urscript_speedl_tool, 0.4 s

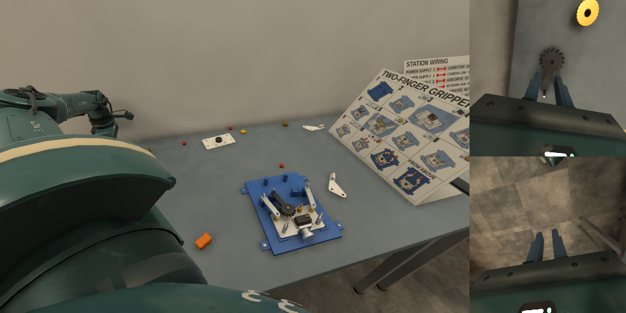R 459 311 -132, 0 100 -1, -26 1 97, 18. L -452 466 579, 0 100 0, 34 0 -94, 28. Base. Head 46 40. Camera 481, 0 64 76, 100 0 0

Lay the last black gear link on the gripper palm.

speedl(in_tool([0.000, 0.000, 0.000, 0.00, 0.00, 0.00]), a=5) # right
rq_move(214) # right
speedl(in_tool([0.000, 0.000, 0.004, 0.00, 0.00, 0.00]), a=5) # left
rq_move(255) # left
set_base([0.000, 0.000, 0.000])
set_head([0.00, 0.00])
